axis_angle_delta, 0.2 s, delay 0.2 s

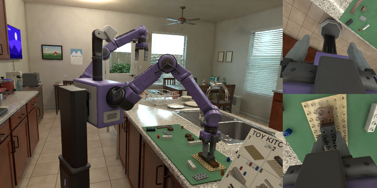R 353 -595 56, 0 -1 -100, -92 40 0, 30. L 480 96 526, 0 0 -100, 0 -100 0, 94. Base. Camera -520 -1046 523, 65 74 -18, 75 -66 3

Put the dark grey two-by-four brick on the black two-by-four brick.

right position: 0.0 0.0 0.0; gripper: 4.4
left position: 0.1 -0.1 0.0
base: 0.0 0.0 0.0
